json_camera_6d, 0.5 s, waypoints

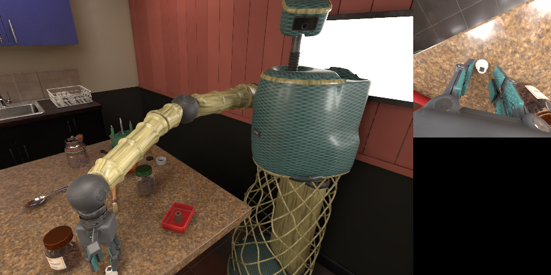R -280 340 617, 0 91 41, -100 2 -5, 42. Base. Camera 637, 0 -91 -41
{"arm": {"position": [-0.280, 0.340, 0.617], "rotation": [0.052, 0.413, -0.909, -0.999, 0.021, -0.047], "gripper": 0.042}, "base": [0.000, 0.000, 0.000]}

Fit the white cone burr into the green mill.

{"arm": {"position": [-0.279, 0.369, 0.630], "rotation": [0.072, 0.408, -0.910, -0.997, 0.025, -0.067], "gripper": 0.042}, "base": [0.000, 0.000, 0.000]}
